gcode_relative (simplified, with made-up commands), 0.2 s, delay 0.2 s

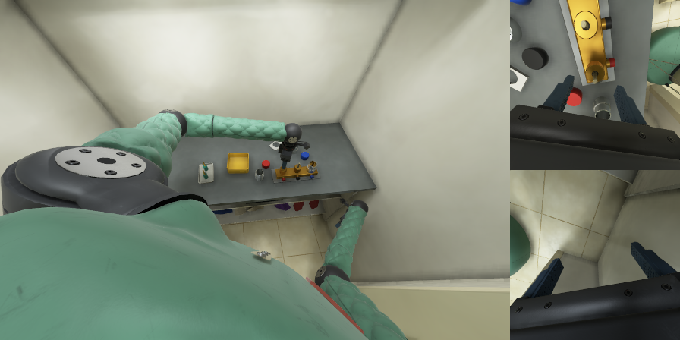R 732 -233 577, 0 0 -100, 95 -30 0, 110. L 674 219 938, 0 0 -100, -96 -29 0, 66. Base. Head 34 55. Camera 124 44 1677, 46 31 -83, 56 -83 0

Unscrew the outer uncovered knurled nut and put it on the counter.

T2 G91 G1 X0.3 Y-0.7 Z-26.0 A-0.2 B0.1 C0.0 S54.5
